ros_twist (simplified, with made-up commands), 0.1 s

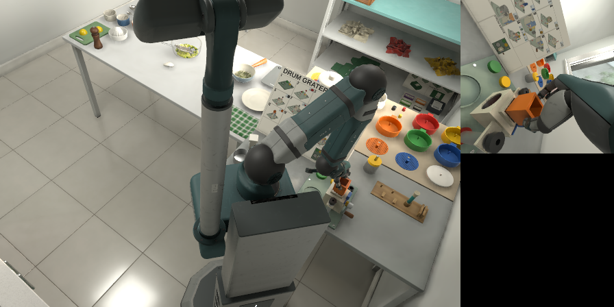R 170 -412 1051, -26 -33 -91, 68 -73 8, 28, tips 16 17 124, 16 75 125, 6 45 64. Base. Camera -472 267 2150, 60 -19 -78, -21 -98 7

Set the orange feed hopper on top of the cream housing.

twist: {linear: {x: 0.001, y: 0.008, z: -0.001}, angular: {x: 0.00, y: 0.00, z: 0.00}}
gripper: {position: 0.012}
thumb: {thumb_x: 0.000, thumb_y: 0.000, thumb_z: 0.000}
index: {index_x: 0.000, index_y: 0.000, index_z: 0.000}
middle: {middle_x: 0.000, middle_y: 0.000, middle_z: 0.000}
cmd_vel: {linear: {x: 0.000, y: 0.000}, angular: {z: 0.00}}
